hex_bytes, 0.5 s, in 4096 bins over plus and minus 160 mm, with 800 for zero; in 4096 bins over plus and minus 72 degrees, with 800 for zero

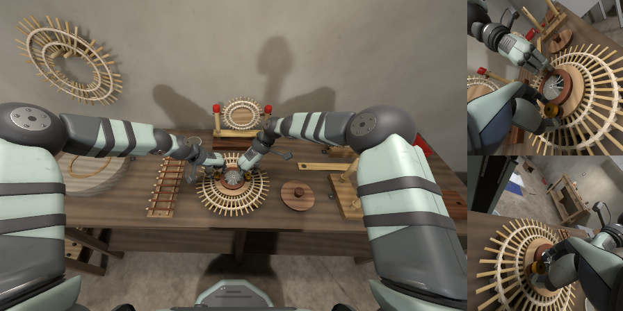R 52 566 372, 1 100 0, -85 1 -52, 20, tips 13 17 104, 13 62 105, 5 36 62, -8 34 55. L -61 569 380, 0 100 -1, -91 0 -41, 19, tips 13 -17 104, 13 -61 105, 6 -36 62, -8 -33 55. Base. Head 0 50. Camera 648, 0 77 63, 100 0 0

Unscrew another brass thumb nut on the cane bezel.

8027EF7FC80580AE9FD387FF82E8008017D68018008008008008008008177E58048007FFE98D9C8097C1804800826800800800800800800800800800800800800
